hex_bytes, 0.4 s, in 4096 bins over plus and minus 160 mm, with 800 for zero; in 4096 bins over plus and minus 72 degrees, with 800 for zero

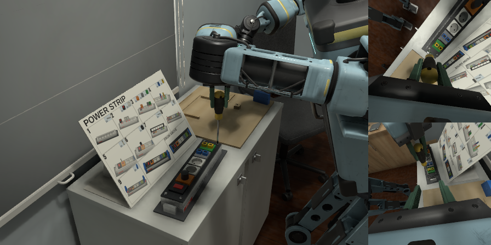R 161 503 1186, -37 62 -70, -89 0 46, 46. L 102 539 1029, -1 100 -1, -100 -1 -1, 33. Base. Camera 753, -1 51 86, 100 2 0

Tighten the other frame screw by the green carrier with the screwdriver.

8008008008008008009527FF8007B280C7FF6D5FFF800800800
